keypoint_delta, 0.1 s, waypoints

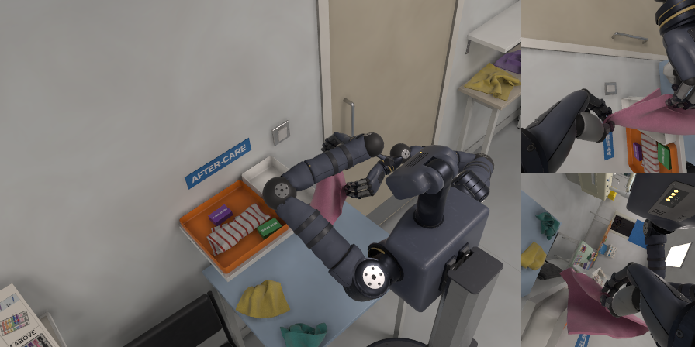R 151 1293 1145, -95 31 9, -10 0 -100, 1, tips 17 40 123, 21 57 125, 4 56 124, -12 52 122, -27 55 110. L 91 1135 1153, -67 74 6, -10 0 -100, 0, tips 15 -43 123, 21 -57 125, 4 -57 125, -12 -52 121, -28 -55 109. Base. Camera 1763, -9 71 70, 99 13 0

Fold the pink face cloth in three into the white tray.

R500500500499500496500500505t499507498i499494498m499500500r500500500l500502500 L500499500499500496500500505t501494498i499505498m500501500r500500500l500500500 B500500500
